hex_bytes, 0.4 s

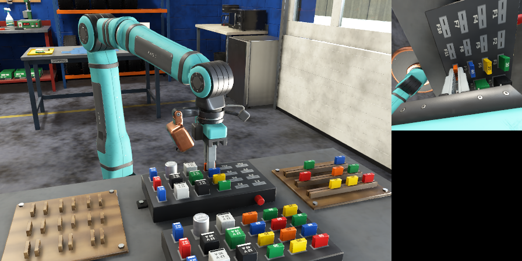R 37 410 829, 0 100 0, 30 0 -95, 8. Camera 460, 0 36 93, 100 0 0

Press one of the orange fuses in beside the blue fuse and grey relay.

7FF8027FF815800800D6F
